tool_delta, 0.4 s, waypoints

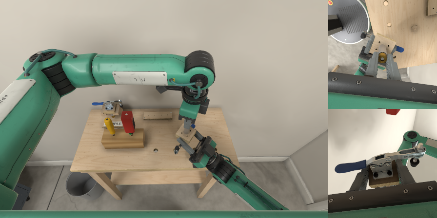R 78 519 310, -71 -51 49, -56 -1 -83, 56. L 81 441 309, 0 100 -1, 35 1 94, 17. Base. Head 0 50. Camera 730, 0 77 64, 100 0 0

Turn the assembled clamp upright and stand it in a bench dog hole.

R500500501500500500490 L500500500500501558483 B500500500
